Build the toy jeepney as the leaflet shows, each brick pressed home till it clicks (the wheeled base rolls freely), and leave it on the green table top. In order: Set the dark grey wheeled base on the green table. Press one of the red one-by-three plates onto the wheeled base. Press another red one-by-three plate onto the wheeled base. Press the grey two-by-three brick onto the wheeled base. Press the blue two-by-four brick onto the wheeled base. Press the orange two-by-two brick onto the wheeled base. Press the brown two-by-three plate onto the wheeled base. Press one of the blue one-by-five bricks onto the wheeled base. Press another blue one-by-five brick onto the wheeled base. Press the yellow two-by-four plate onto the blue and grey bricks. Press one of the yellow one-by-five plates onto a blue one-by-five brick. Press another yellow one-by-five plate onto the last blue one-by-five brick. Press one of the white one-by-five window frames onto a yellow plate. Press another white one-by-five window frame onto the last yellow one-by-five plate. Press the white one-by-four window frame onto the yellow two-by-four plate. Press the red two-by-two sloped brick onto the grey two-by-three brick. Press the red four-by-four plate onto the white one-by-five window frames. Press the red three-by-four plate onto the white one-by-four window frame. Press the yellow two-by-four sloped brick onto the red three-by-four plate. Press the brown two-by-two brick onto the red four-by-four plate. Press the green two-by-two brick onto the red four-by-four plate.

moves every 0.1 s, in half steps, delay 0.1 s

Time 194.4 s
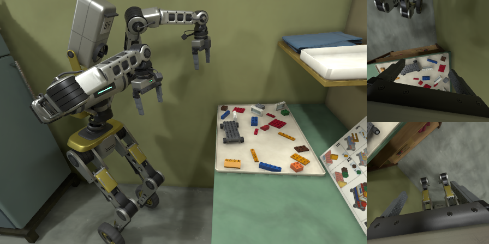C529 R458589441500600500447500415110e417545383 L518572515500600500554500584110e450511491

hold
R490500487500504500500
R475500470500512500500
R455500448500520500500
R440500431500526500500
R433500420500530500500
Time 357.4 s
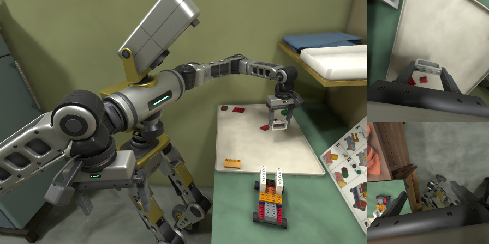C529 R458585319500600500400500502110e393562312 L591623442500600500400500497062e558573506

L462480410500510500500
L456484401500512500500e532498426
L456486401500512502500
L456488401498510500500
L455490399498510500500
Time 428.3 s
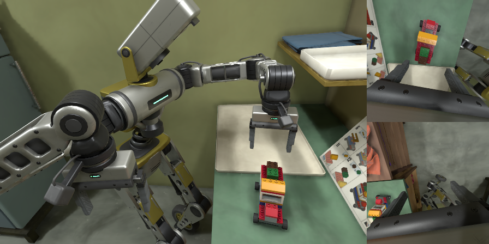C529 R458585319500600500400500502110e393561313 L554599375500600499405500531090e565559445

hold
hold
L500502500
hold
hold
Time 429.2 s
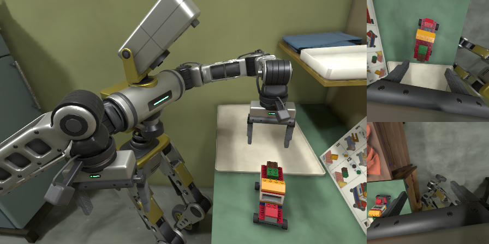C529 R458585319500600500400500502110e394562312 L553597376500600500405500531090e565557446

done
